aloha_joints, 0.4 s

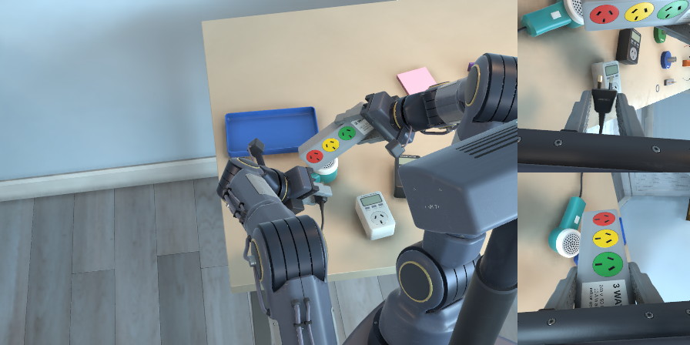R joints 25 -1 -40 124 67 41 -44, 337 -474 180, 76 3 -65, 63 19 75, 58. L joints -57 68 -19 70 60 61 140, 338 -324 136, -39 -62 -68, -65 -34 68, 30. Torso joints 538. Camera -32 503 1373, 32 -53 -79, -88 -48 -4
[-0.988, 1.193, -0.334, 1.228, 1.052, 1.058, 2.436, 0.27, 0.437, -0.013, -0.706, 2.161, 1.177, 0.721, -0.773, 0.53, 0.538]

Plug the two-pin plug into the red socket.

[-0.976, 1.199, -0.321, 1.230, 1.124, 1.018, 2.558, 0.00, 0.388, -0.170, -0.628, 2.271, 1.079, 0.546, -0.916, 0.44, 0.538]
